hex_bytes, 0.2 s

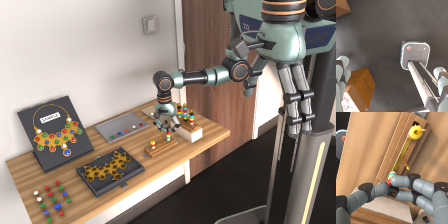R -53 667 1008, 0 100 0, -90 0 43, 4, tips 0 -12 129, 12 6 130, -12 12 130. L 163 244 427, 0 100 0, -29 0 96, 126, tips 0 75 145, 12 -74 147, -12 -74 147. Base. Camera 739, -4 49 87, 100 8 0

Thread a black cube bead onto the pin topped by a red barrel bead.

7F67FE824800800800FFF800800800800800800800800800800800800800800800000800800800800800800800800800800800800
